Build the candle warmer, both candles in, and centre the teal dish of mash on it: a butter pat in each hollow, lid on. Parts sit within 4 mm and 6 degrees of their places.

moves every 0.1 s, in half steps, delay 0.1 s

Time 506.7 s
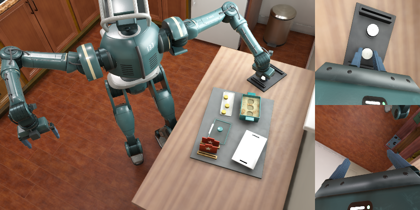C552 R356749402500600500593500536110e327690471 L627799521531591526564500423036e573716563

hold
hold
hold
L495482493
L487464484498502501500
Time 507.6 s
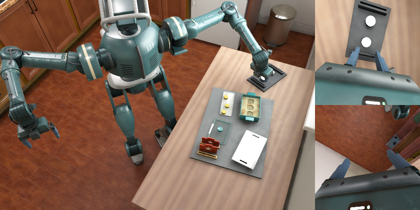C552 R356748402500600500593500536110e327690471 L620791512531592523560500420045e573716563

L422476402495522509500
L422480402496524510500
L422482402496526510500
L421484400494526511500
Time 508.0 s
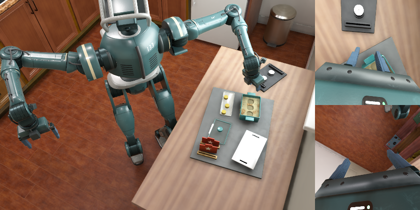C552 R356749402500600500593500536110e327690471 L603785491528595515546500411045e577715555

L421488400494526513500
L420488399496526512500
Re500500500 L418490399496528512500e520492410
L419490401496528512500e514488406
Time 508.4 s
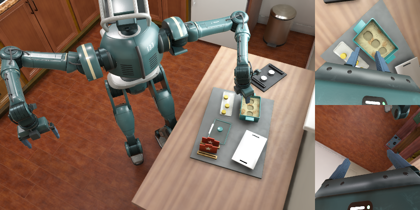C552 R356748402500600500593500536110e327690471 L586782469522597507528501404045e583716539

L421488400496528512500e508488402
L419490401499528513500
L420490403499526513500
L418492404498526512500
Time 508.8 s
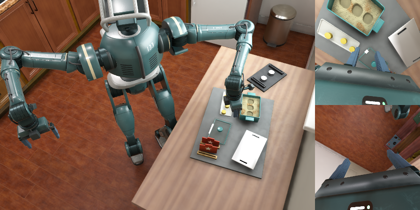C552 R356748402500600500593500536110e327690471 L568780448514599502507501400045e585713517

L420490403498524512500
L419490401500524511500e469496396
L420492403499522509500e461496397
L421496407499518509500e455500404
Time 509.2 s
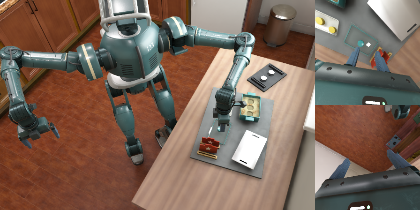C552 R356749402500600500593500536110e327690471 L550778427505600500489501401045e580713494

L434508423500514506500e452506420
L453518443500510504500e463512440
L475520469e479512470
L492516490
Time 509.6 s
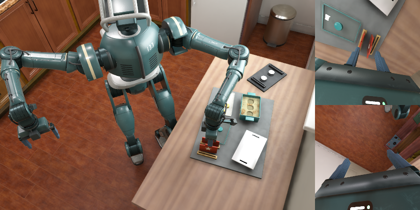C552 R356749402500600500593500537110e327690471 L535780410500600500477500403045e569715475

L502510499500500500500
hold
hold
hold
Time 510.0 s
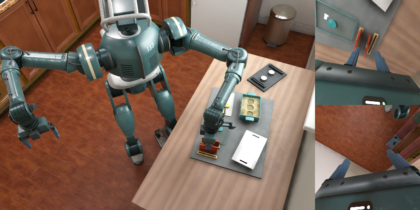C552 R356749402500600500593500536110e327690471 L535782409500600500477500403045e569715475

hold
L501502502500500500477
L499504503
L499506503
L501510502
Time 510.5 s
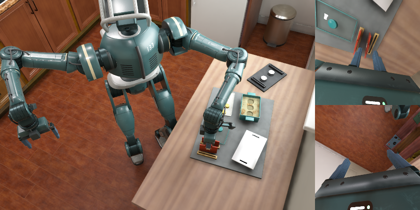C552 R356749402500600500593500536110e327690471 L535782409500600500477500403028e569716475

L500528500
L500544500497500499500
L500548500
L500538500
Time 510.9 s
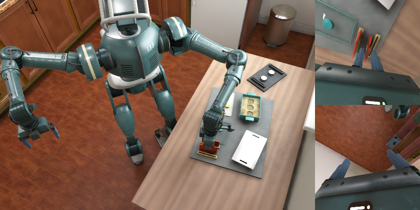C552 R356749402500600500593500536110e327690471 L535790410500600499477499403022e569720475

L500520500
L500506500
hold
hold
L500500500500500500478
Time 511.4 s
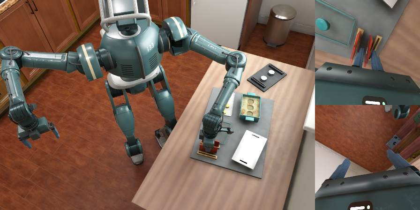C552 R356749402500600500593500536110e327690471 L535793410500600499477499403022e569721475

hold
hold
hold
hold
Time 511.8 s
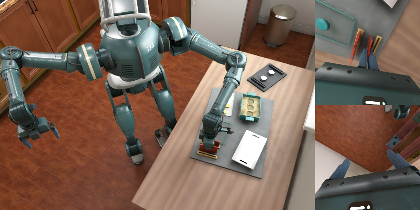C552 R356749402500600500593500536110e327690471 L535793410500600499477499403005e569721475

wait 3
L500480500
L500458500500498500500
L503430501500492500500e507462506
L507412508501486502500
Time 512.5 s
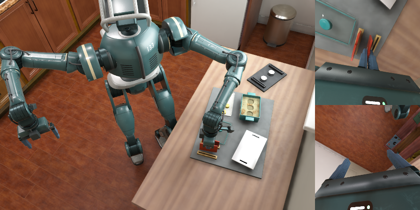C552 R356749402500600500593500536110e327690471 L535789410500600499477499403005e569719475

L525404529501476502500
L543412552500468500500
L563438571502462499500
L575466584503458501500
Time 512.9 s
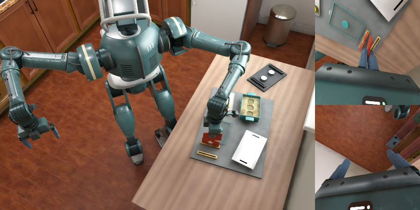C552 R356749402500600500593500536110e327690471 L540770415500600499494499400005e574710483

L580488591501456502500e540496605
L581498594500454500500e532496612
L581500594502452499500
L581500592503448501500
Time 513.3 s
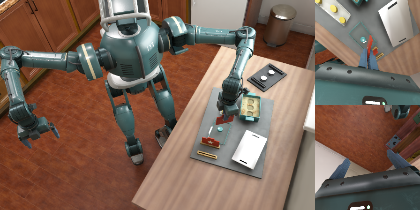C552 R356749402500600500593500537110e327691471 L559765437500600499531499405005e584710511

L583500592501446502500
L583502592500446500500
L581500592502446499500
L581500592502446499500
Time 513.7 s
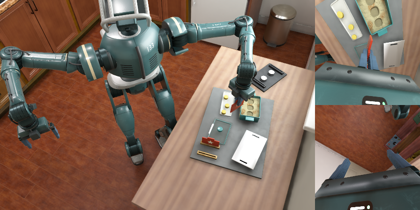C552 R356748402500600500593500536110e327691471 L577765457500600499566500425005e584713534

L583500592501444502500
L583500592501444502500
L581500592500444500500
L581502592500444500500
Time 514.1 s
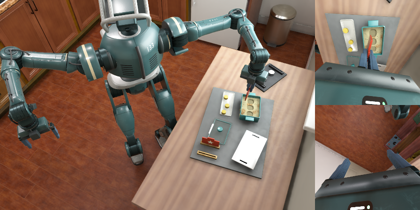C552 R356748402500600500593500536110e327691471 L593765474499600500588501453005e580715548

L580504591500446500500
L580506591502448499500
L582508590502448499500e480510532
L580510591500448500500e483510526
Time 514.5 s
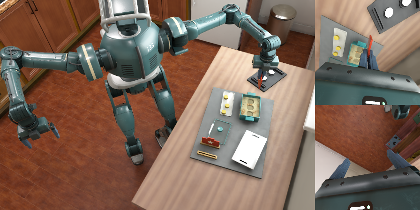C552 R356749402500600500593500536110e327691471 L610766494499600500600501493005e575716560

L580516591500450500500e488510518
L580518591500454500500
L580522591500456500500
L579522589502460499500
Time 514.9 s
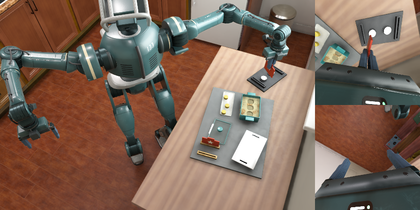C552 R356748402500600500593500536110e327690471 L627769514499600499595501530005e572718564

L578526585502464499500
L573530578501468497500
L556534559501476497500
L537534537499484498500
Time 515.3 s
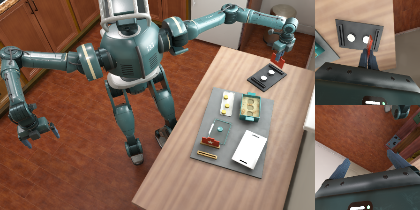C552 R356749402500600500593500536110e327690471 L645776534499600499582501557005e576717558

L519526516
L506514504502498499500
hold
hold
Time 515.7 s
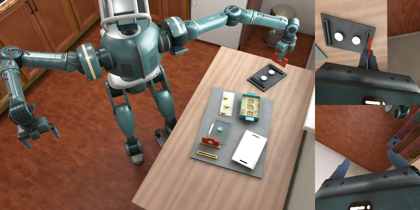C552 R356748402500600500593500536110e327690471 L649781538500600500579500562005e577717556

hold
hold
hold
L499514498
L499528498
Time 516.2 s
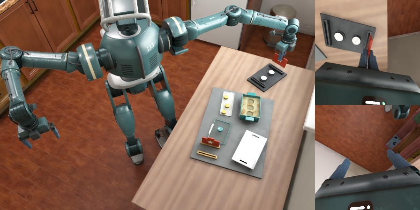C552 R356749402500600500593500536110e327690471 L649782537500600500579500562005e577717556

L499530498
L499526498
L499518498
L500512500
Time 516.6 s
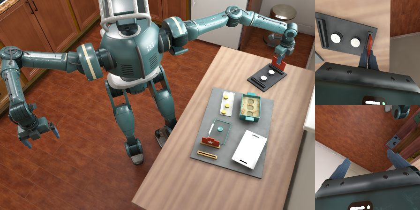C552 R356749402500600500593500536110e327690471 L648788537499600500579500562005e578717555

L500508500
hold
L498504501
L497506499
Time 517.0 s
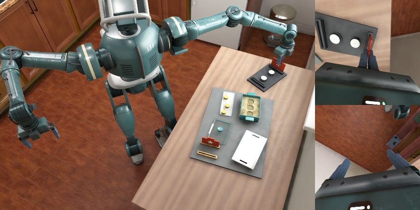C552 R356749402500600500593500536110e327690471 L648789537499600500579500561005e578717554

L497504499
L497504499
L498508501
L500510500
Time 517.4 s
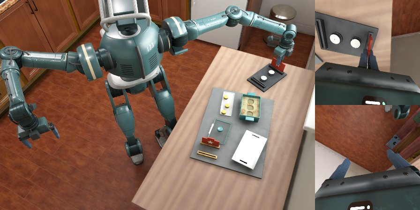C552 R356749402500600500593500536110e327690471 L648789537500600499579500562005e577717555

hold
hold
hold
L501508502
L503506501
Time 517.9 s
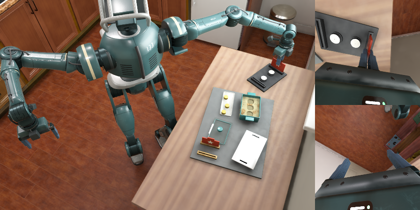C552 R356749402500600500593500536110e327690471 L648789537501600499579500562005e577717555

hold
L501506502
hold
L497506503
hold
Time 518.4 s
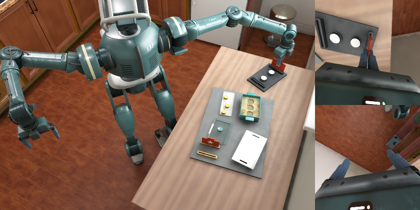C552 R356749402500600500593500536110e327690471 L649789537500600499579501562005e578717554

L494506502
hold
hold
hold
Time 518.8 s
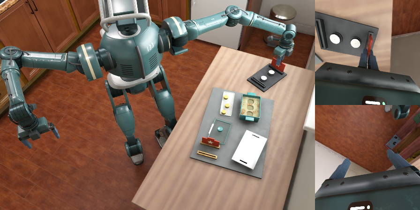C552 R356749402500600500593500536110e327690471 L648789537501600499579500561005e577717555

L498506501
L500508500
L501510502
hold
hold
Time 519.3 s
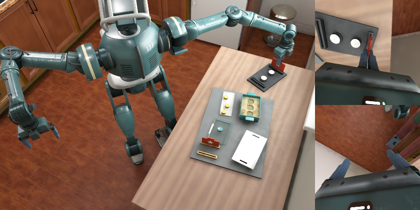C552 R356749402500600500593500536110e327690471 L648789537500600499579500562005e577717555

L499492503
L499474503
L503470503503500501500
L504480505503500501500
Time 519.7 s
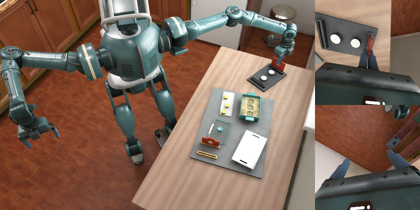C552 R356748402500600500593500537110e327690471 L648786537499600500579500561005e577717555

L504494505
hold
hold
hold
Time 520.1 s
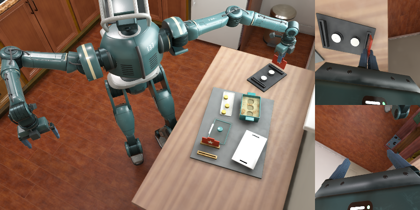C552 R356748402500600500593500536110e327690471 L649784538499600501579500561005e578716554

hold
L499510498
L497522497
L497522497
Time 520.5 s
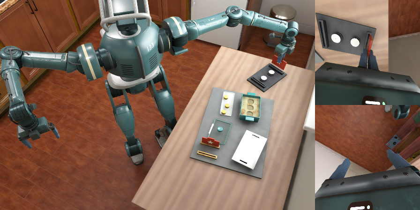C552 R356748402500600500593500536110e327690471 L649787538499600501579500561005e578716554

L499514498
L500506500
L500504500
L499504498
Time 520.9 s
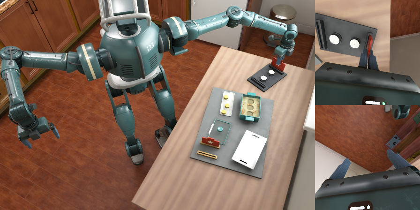C552 R356749402500600500593500536110e327690471 L648788538499600501579500561005e578717554

L499506498
L497506499
L497508497
L497510499
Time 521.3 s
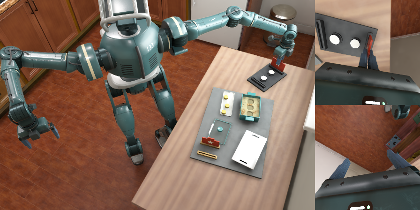C552 R356749402500600500593500536110e327690471 L648789537499600501579500561005e578717554

L501506502
hold
L503500501
hold
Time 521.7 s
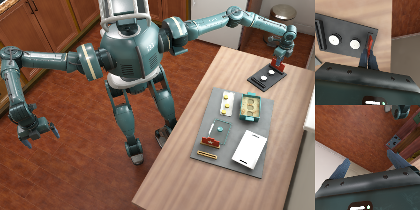C552 R356749402500600500593500536110e327690471 L648790537499600501579500561005e578717554

hold
L501506502
L501512502
L502512499
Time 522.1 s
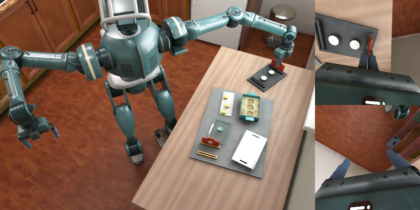C552 R356749402500600500593500536110e327690471 L648791537499600501579501561005e578717553

L502510499
hold
L501504502
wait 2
L500500500
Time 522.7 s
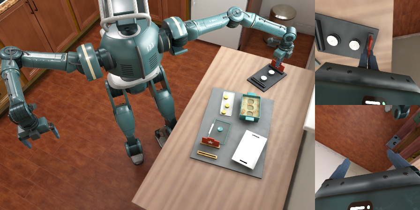C552 R356749402500600500593500536110e327690471 L648792537499600501579500561005e579717552

hold
hold
hold
L500502500500500500517
hold
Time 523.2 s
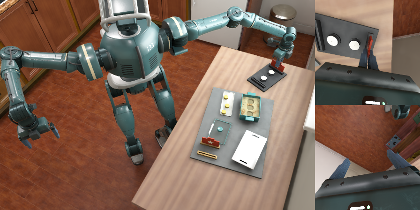C552 R356749402500600500593500536110e327690471 L648792537499600501579500561005e578717553

hold
hold
hold
hold
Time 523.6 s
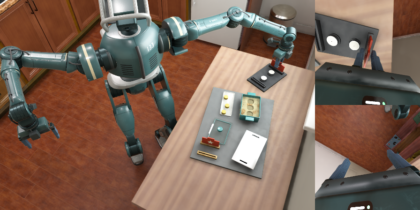C552 R356749402500600500593500536110e327690471 L648792537499600501579500561022e578717552

L501480502
L500456500500502500500
L494428496500512500500
L486408486500526500500
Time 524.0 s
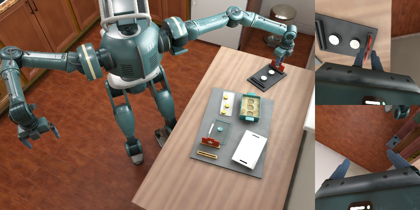C552 R356748402500600500593500536110e327690471 L648788537499600501579500561022e578716554

L467406466500536500500
L447418444500540500500
L431446426500544500500
L420474414500548500500
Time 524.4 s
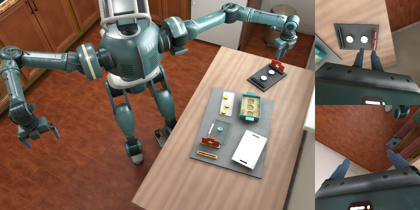C552 R356749402500600500593500536110e327690471 L642769530500600501591500541022e574716561

L416492409501554502500e491506510
L414498405501556502500e500506500
L414500405499558503500e505502491
L412502406498558501500e509498485
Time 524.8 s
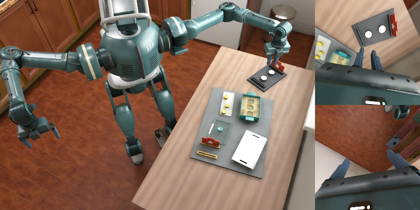C552 R356749402500600500593500536110e327690471 L625765511501600502600499504022e572716564

L412502406498560501500e515498474
L414500405501562502500
L415500407501562502500
L415500407498562501500
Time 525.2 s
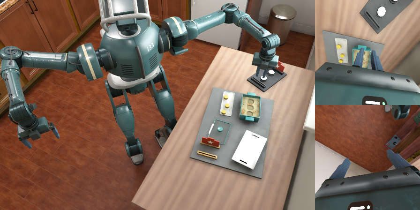C552 R356749402500600500593500536110e327690471 L606765491501600501592500460022e575716559

L415500407498562501500
L416500409498562501500
L416502409500562500500
L416504409500560500500
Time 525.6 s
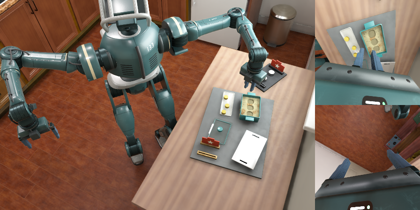C552 R356749402500600500593500536110e327690471 L586765469501600500560500420022e582714542

L417508408500558500500e517490404
L417512408499558503500e509488399
L417516408499554503500e503492395
L418520410500552500500e496498394
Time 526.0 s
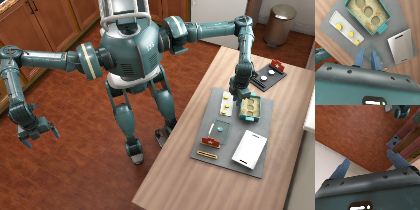C552 R356748402500600500593500536110e327689471 L570767452500600500524500403022e585713525

L418522410500550500500
L419524412498546501500
L419530412498542501500
L424534419498538501500
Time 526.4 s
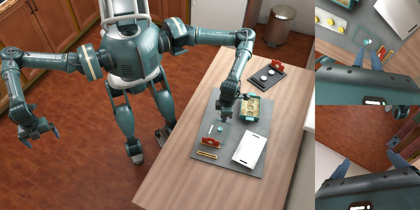C552 R356748402500600500593500537110e327691471 L550773430500600500483500401022e580714495

L442538437498528501500
L464536459498518501500
L484528481499508498500
L495516493
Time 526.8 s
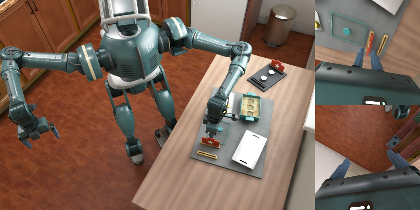C552 R356749402500600500593500536110e327691471 L538780418499600500465500406022e574717483

L500506500500500500500
hold
hold
hold
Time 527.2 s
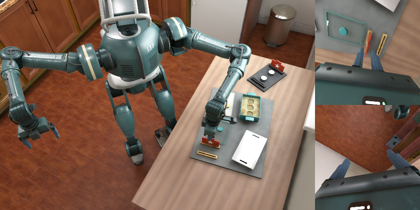C552 R356749402500600500593500536110e327691471 L538782418500600500464500407022e574718483

hold
L502504499
L504510498
L504528500e501504502
L502546499
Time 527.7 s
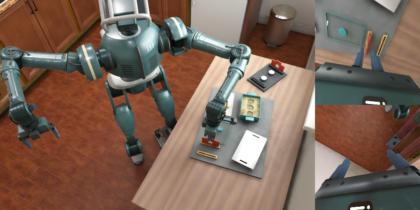C552 R356749402500600500593500536110e327691471 L539783418500600500465500407022e574718483

L500548500
L500538500498498501500
L500520500
L500508500500500500500
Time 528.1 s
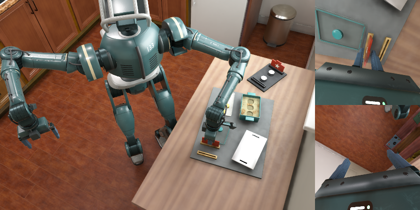C552 R356749402500600500593500536110e327691471 L539792418499600500465499406022e574721483

L500500500
hold
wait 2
L500500500500500500478
hold
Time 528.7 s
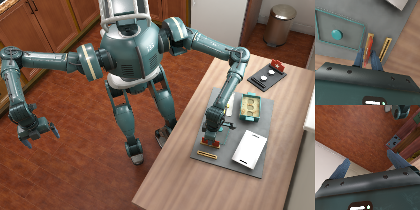C552 R356749402500600500593500536110e327691471 L539793418499600500465500406022e574722483

hold
hold
hold
hold
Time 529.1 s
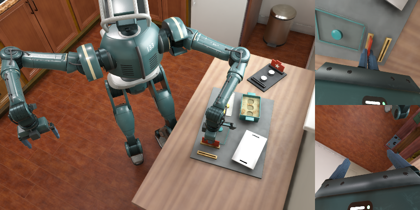C552 R356749402500600500593500536110e327691471 L539793418499600500465500406005e574722483

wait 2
L500480500
L502460504500498500500
L515442520500490500500
L533436538500480500500
